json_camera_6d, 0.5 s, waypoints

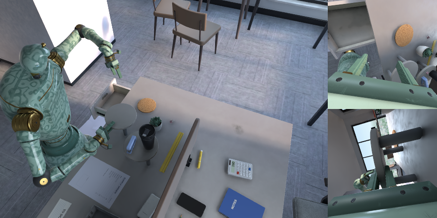R -327 98 1469, 54 -66 52, 0 62 79, 16. L -327 -242 1602, 25 77 59, 61 35 -71, 79. Base. Camera 2053, -1 -62 -78
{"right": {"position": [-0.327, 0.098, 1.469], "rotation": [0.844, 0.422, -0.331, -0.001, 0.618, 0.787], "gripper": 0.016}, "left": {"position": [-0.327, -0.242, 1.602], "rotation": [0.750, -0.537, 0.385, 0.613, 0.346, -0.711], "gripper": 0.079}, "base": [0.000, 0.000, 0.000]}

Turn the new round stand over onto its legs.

{"right": {"position": [-0.328, 0.095, 1.467], "rotation": [0.844, 0.423, -0.328, 0.007, 0.604, 0.797], "gripper": 0.045}, "left": {"position": [-0.328, -0.242, 1.602], "rotation": [0.750, -0.537, 0.385, 0.613, 0.346, -0.711], "gripper": 0.079}, "base": [0.000, 0.000, 0.000]}
